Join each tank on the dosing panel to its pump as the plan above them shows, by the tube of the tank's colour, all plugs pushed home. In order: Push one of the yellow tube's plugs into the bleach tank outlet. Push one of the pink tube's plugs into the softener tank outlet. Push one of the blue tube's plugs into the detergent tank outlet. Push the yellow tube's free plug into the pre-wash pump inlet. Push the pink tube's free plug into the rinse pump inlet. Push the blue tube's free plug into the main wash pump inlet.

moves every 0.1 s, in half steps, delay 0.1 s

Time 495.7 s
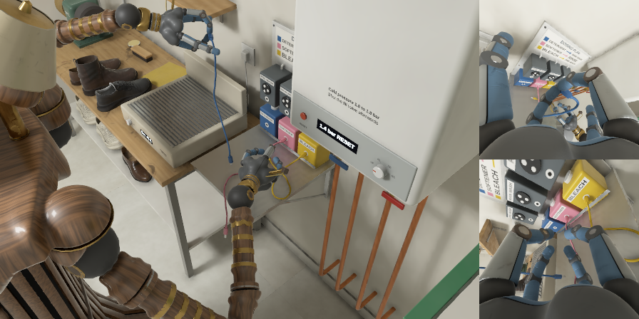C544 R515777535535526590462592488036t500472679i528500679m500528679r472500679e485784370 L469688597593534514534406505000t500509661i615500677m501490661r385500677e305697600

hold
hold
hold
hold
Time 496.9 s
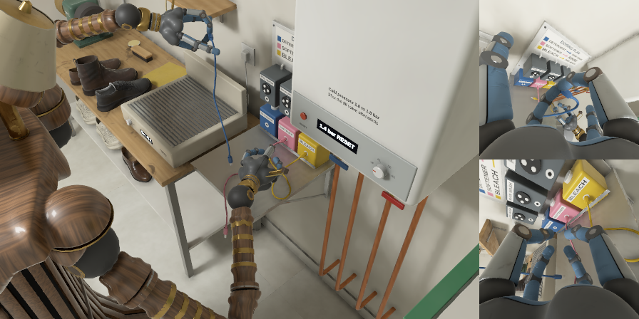C544 R515777535535526590462592488036t500472679i528500679m500528679r472500679e485784370 L469688597593534514534406505000t500509661i615500677m501490661r385500677e305697600

hold
hold
hold
hold
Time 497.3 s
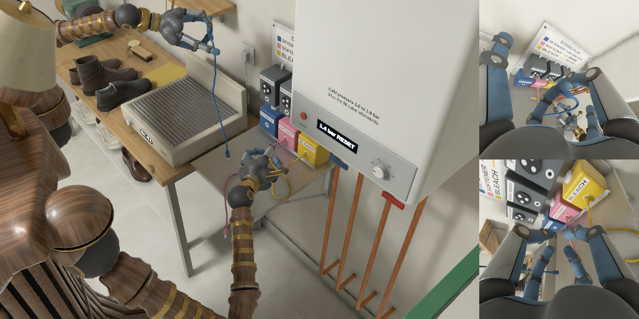C544 R515777535535526590462592488036t500472679i528500679m500528679r472500679e485784370 L469688597593534514534406505000t500509661i615500677m501490661r385500677e305697600

hold
hold
hold
hold
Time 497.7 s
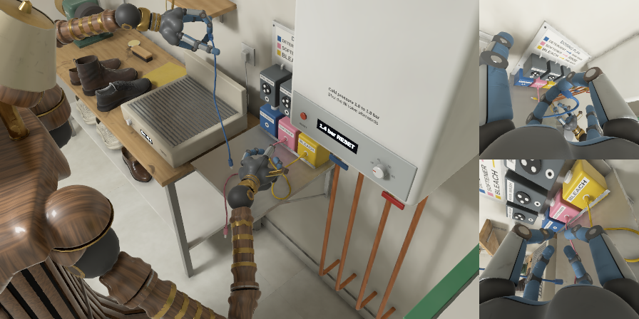C544 R515777535535526590462592488036t500472679i528500679m500528679r472500679e485784370 L469688597593534514534406505000t500509661i615500677m501490661r385500677e305697600

hold
hold
hold
hold
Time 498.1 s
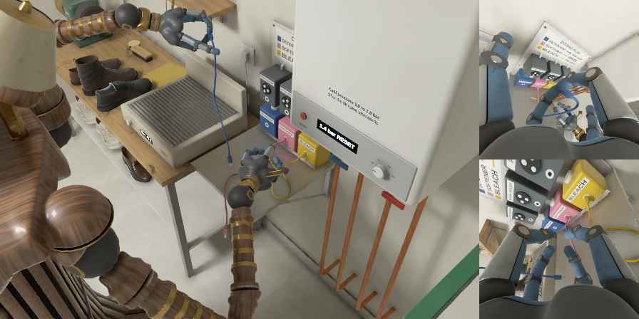C544 R515777535535526590462592488036t500472679i528500679m500528679r472500679e485784370 L469688597593534514534406505000t500509661i615500678m501490661r385500677e305697600

hold
hold
hold
hold
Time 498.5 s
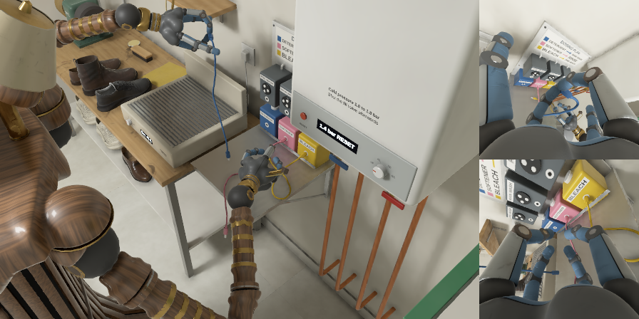C544 R515777535535526590462592488036t500472679i528500679m500528679r472500679e485784370 L469688597593534514534406505000t500509661i615500677m501490661r385500677e305697600

hold
hold
hold
hold
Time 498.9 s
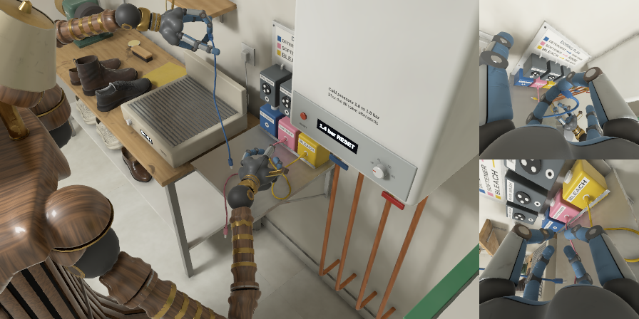C544 R515777535535526590462592488036t500472679i528500679m500528679r472500679e485784370 L469688597593534514534406505000t500509661i615500677m501490661r385500677e305697600

hold
hold
hold
hold
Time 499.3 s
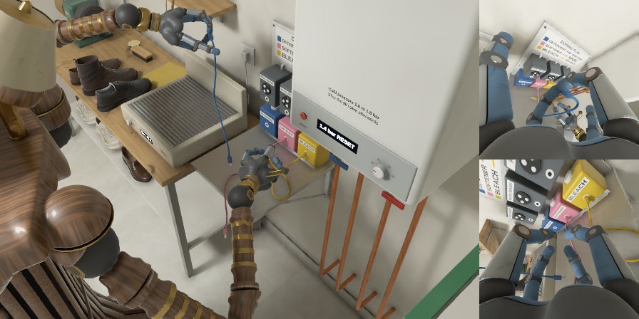C544 R515777535535526590462592488036t500472679i528500679m500528679r472500679e485784370 L469688597593534514534406505000t500509661i615500678m501490661r385500677e305697600

hold
hold
hold
hold
